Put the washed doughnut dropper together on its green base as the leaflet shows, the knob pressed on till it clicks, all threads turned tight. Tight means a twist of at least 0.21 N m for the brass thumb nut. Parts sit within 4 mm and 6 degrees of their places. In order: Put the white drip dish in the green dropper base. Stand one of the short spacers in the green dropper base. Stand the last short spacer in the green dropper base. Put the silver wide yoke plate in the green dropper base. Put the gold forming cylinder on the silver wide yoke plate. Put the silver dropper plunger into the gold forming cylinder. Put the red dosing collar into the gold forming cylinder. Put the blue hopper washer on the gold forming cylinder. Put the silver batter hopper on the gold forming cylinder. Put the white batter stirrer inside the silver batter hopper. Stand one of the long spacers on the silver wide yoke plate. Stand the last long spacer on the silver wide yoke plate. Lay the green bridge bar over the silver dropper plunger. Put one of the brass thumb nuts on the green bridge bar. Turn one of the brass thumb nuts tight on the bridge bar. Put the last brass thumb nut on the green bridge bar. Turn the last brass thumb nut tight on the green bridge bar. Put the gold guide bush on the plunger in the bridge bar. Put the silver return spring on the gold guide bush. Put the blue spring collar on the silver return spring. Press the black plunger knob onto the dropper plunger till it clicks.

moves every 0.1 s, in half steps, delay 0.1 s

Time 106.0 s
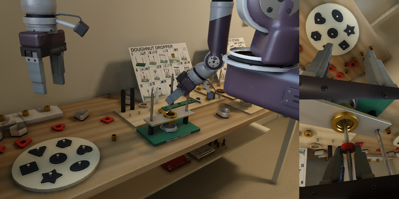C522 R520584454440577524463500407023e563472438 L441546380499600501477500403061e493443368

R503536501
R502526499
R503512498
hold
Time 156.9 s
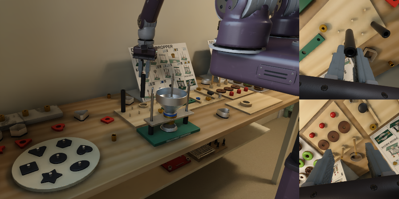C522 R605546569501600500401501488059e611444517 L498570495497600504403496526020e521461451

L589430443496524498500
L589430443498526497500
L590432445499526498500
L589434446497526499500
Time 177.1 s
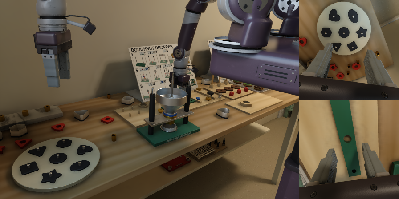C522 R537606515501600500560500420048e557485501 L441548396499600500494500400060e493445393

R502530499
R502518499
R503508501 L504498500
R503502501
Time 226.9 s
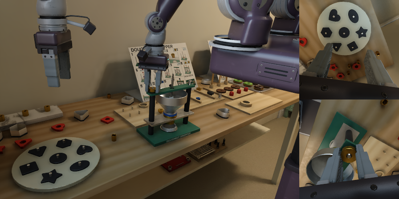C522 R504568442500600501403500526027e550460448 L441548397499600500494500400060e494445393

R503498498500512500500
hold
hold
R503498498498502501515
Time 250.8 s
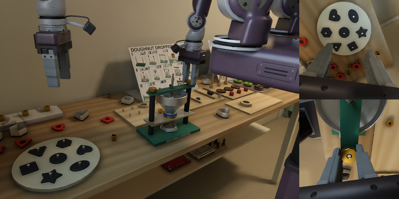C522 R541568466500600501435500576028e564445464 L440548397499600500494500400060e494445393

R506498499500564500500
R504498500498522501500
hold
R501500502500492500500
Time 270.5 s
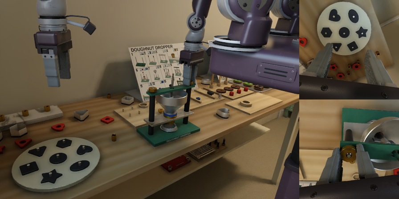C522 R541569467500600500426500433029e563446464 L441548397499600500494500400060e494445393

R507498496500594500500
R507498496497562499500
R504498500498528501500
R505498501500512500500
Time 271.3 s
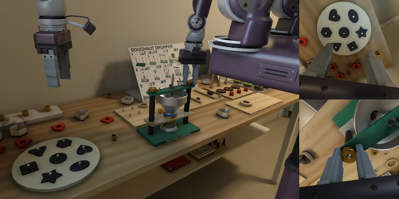C522 R541569466500600500401500490027e563446464 L440548397499600500494500400060e494445393

R505498501500508500500
R505498501500508500500
R505498501500508500500
R505498501500508500500
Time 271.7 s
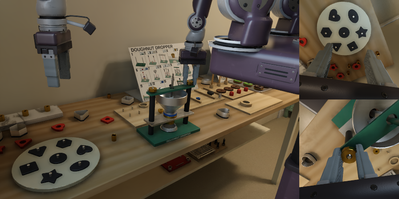C522 R541569466500600500400500496027e563446464 L441548397499600500494500400060e494445393

R505498501500508500500
R505498501500510500500
R505498501500510500500
R505498501500508500500
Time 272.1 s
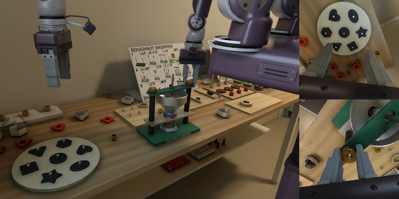C522 R541569466500600500400500502027e563446464 L440548397499600500494500400060e494445393

R505498501500508500500
R505498501500510500500
R503498501500498500500
hold
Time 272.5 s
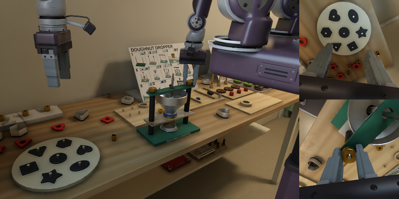C522 R541569466500600500400500508027e563446464 L441548397499600500494500400060e494445393

hold
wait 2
R505498501500506500500
R505498501500512500500
R505498501500510500500
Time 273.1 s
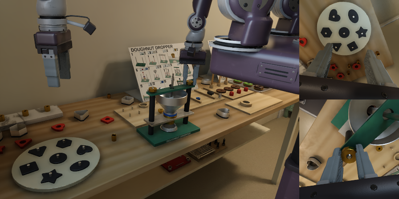C522 R541569466500600500400500507027e563446464 L441548397499600500494500400060e493445393

hold
hold
R505498501500510500500
R505498501500516500500
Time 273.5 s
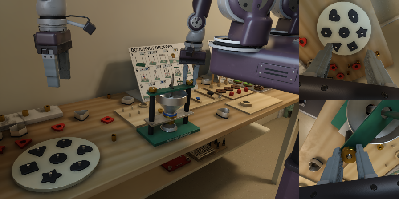C522 R541569466500600500401500511027e563446464 L441548397499600500494500400060e494445393

hold
hold
R505498501500504500515
hold
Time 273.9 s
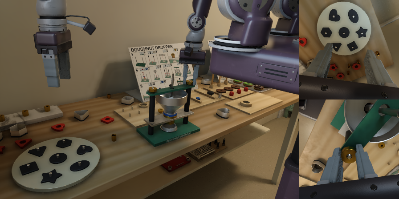C522 R541569466500600500401500517027e563446464 L440548397499600500494500400060e494445393

R503498501
R502500499500500500500
hold
hold
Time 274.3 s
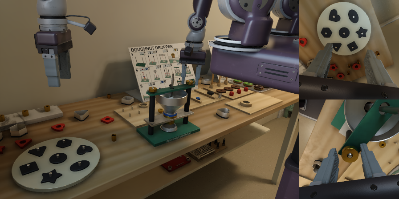C522 R542569466500600500402500518042e563446464 L441548397499600500494500400060e493445393

R503498501
hold
hold
R499474503
R495454508500502500500
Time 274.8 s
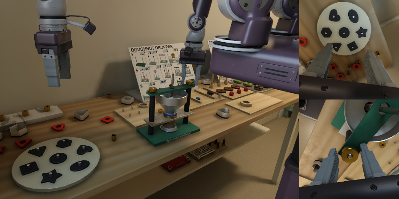C522 R542568466500600500402500518042e563446464 L441548397499600500494500400060e493445393

R483454522500506500500
R469466538500510500503
R462492545500510500500
R461520547500508500500
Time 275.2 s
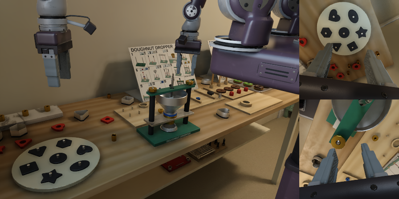C522 R536559472500600500403500523045e567441466 L441548396499600500494500400060e493445393

R463550544500506500500
R466572540500506500503
R466586540501506502500
R465590542501506502500
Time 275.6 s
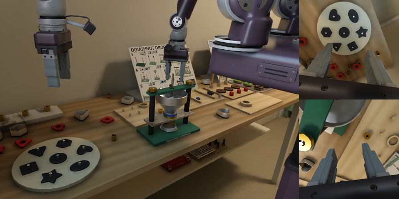C522 R527572482501600499404501528048e559451473 L440548397499600500494500400060e493445393

R467588541501504502500
R469580538502504503500
R473570533
R479558527501502502503
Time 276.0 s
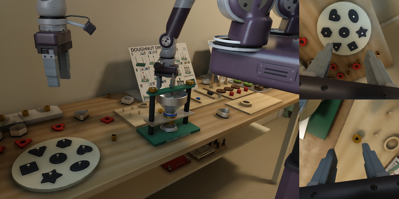C522 R519590490501600499405501532048e550470480 L441548397499600500494500400060e494445393

R488546515501502502500
R494536506
R501520502
hold
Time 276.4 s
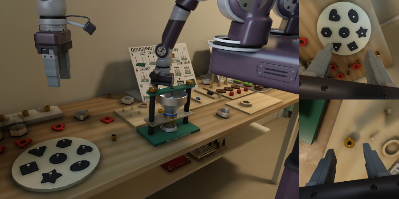C522 R516600493501600500406501533051e548482482 L441548397499600500494500400060e494445393

hold
hold
hold
hold
R501518502500500500492
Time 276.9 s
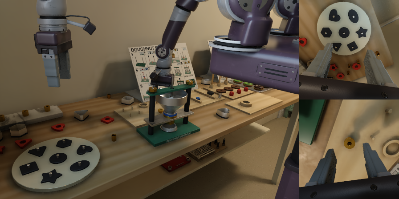C522 R516600493500600500405500533051e548483482 L441548397499600500494500400060e494445393

R501536502500500500489
R503542501
R503538501501500502500
R502530499
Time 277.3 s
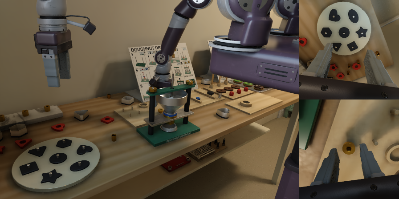C522 R516608494501600500405501533040e547489483 L441548397499600500494500400060e494445393

R502520499
hold
R503500501
hold
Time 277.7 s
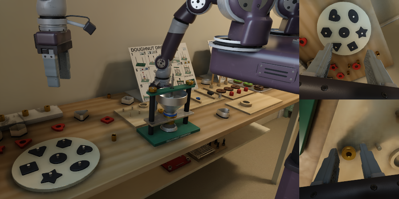C522 R516612494500600500405500533040e547494483 L441548397499600500494500400060e494445393

hold
R502498499500500500478
hold
hold
hold
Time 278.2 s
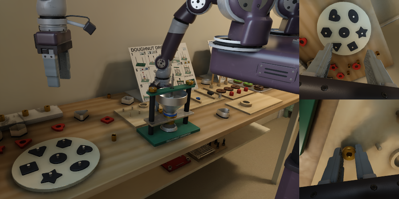C522 R516612493500600500405500533025e547494482 L441548397499600500494500400060e494445393

R503498501
hold
R503498501500500500490
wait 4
R503476498
R503450493500498500500
R504424484500496500500
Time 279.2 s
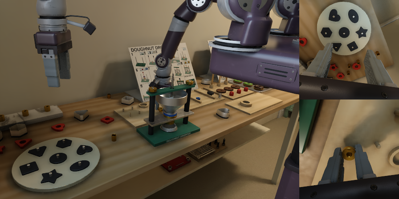C522 R516608493500600500405500532024e547492482 L441548397499600500494500400060e494445393

R508406471500494500500
R508392467499492498500
R510390463499490498500
R509390457499488498500
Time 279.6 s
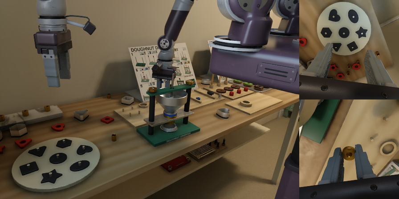C522 R517588487499600501404499528024e549473478 L441548396499600500494500400060e494445393

R511392449499488498500
R515400437498484497500
R515410425498480497500
R516420420499476498500
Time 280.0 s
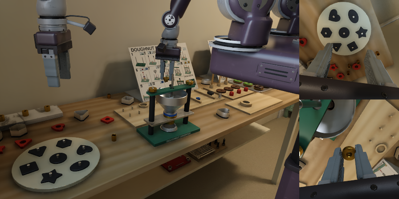C522 R519565475500600501401499517024e556453470 L441548397499600500494500400060e493445393

R516430420499476498500
R514440431499480498500
R511452442499482498500
R510478459497488499500
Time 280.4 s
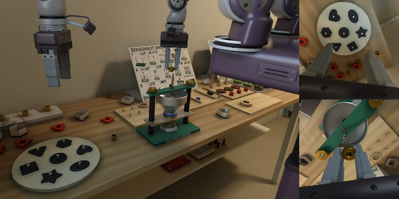C522 R522551459500600501400500501024e564440459 L441548396499600500494500400060e493445393

R506498475497492499500
R505504490
hold
hold
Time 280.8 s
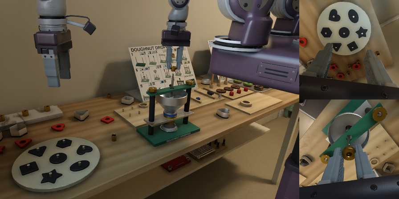C522 R523550454500600500400500496024e566439456 L440548397499600500494500400060e493445393

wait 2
R502500499
R502504499
R503506498
R503508498
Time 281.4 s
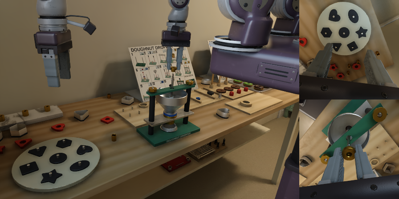C522 R523551454500600500400500496024e565439456 L441548397499600500494500400060e493445393

R503510501
R503508501
R503508501501500502500
R503510501
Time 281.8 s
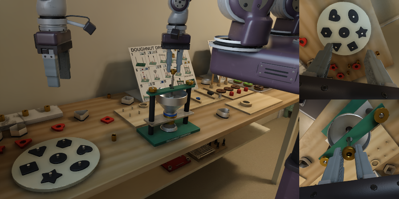C522 R523553454500600500400500496024e564441456 L441548397499600500494500400060e493445393

R504510500
R502508499
R502508499
R503508501
